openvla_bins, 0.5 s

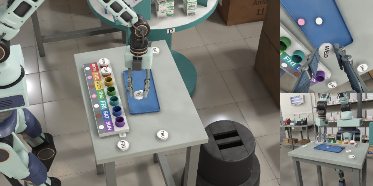R -5 -7 1777, 0 80 60, 99 9 -11, 39. Camera 1329, -1 -71 -71

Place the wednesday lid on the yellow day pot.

59 80 172 105 57 53 56
